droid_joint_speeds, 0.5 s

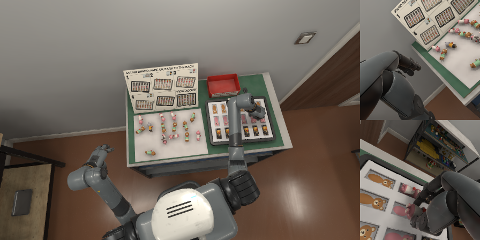R joints 7 17 25 90 -25 -107 90, 376 -593 982, 0 0 -100, -55 -84 0, 8, tips 16 29 123, 25 62 125, 6 45 63, -13 42 56. L joints -2 1 6 144 22 -109 -19, 420 249 1111, 0 -1 -100, -89 45 0, 96, tips 17 13 122, 29 -106 123, 6 -107 125, -18 -107 121. Torso joints 812. Base. Camera 129 -19 2093, 33 -13 -93, -39 -92 -1

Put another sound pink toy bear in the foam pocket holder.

[0.03, 0.05, 0.04, -0.12, 0.03, 0.07, 0.01, 1.00, 0.002, 0.002, 0.000, 0.000, 0.000, 0.000, 0.000, 0.000, 0.000, 0.000, 0.002, 0.000, 0.00, 0.00, 0.00, 0.00, 0.00, 0.00, 0.00, 0.00, 0.000, 0.000, 0.000, 0.000, 0.000, 0.000, 0.000, 0.000, 0.000, 0.000, 0.000, 0.000, 0.000, 0.000, 0.000, 0.000]
